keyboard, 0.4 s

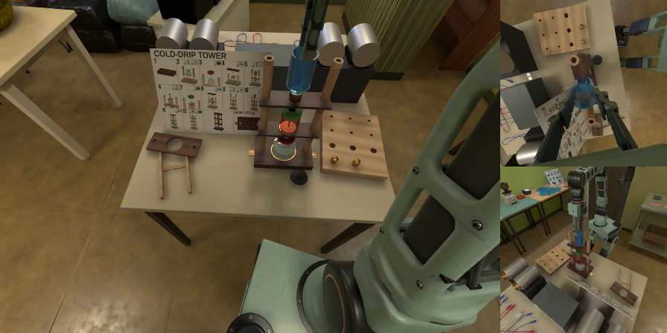R 122 269 468, 0 100 2, -5 2 -100, 45. Base. Camera 695, 0 86 52, 100 0 0

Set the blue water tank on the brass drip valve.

> a1 r22 z4
